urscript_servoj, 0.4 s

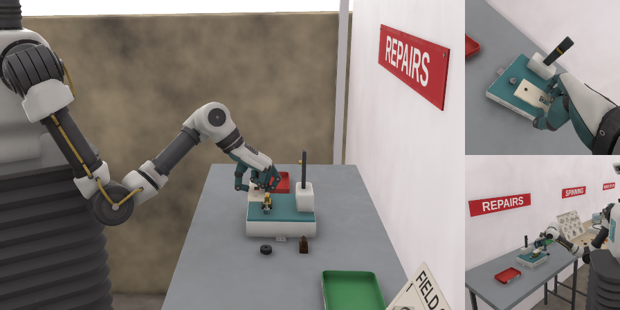R joints 18 10 111 -10 -96 30, 483 -330 97, -1 1 -100, 83 -56 -1, 22, tips 16 22 106, 17 72 107, 6 45 63, -10 43 56, -22 42 51. Torso joints 352. Base. Camera -153 -1356 591, 46 83 -31, 87 -49 -2
servoj([0.3102, 0.1788, 1.9356, -0.1660, -1.6700, 0.5250])
rq_move(197)
set_thumb([0.016, 0.022, 0.106])
set_index([0.017, 0.072, 0.107])
set_middle([0.006, 0.045, 0.063])
set_ring([-0.010, 0.043, 0.056])
set_little([-0.022, 0.042, 0.051])
set_torso([0.352])
set_base([0.000, 0.000, 0.0000])

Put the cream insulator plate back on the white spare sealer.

servoj([0.3940, 0.1032, 1.7634, -0.2392, -1.5716, 0.5112])
rq_move(237)
set_thumb([0.017, 0.030, 0.104])
set_index([0.018, 0.064, 0.105])
set_ring([-0.010, 0.044, 0.055])
set_base([0.000, 0.000, 0.0003])
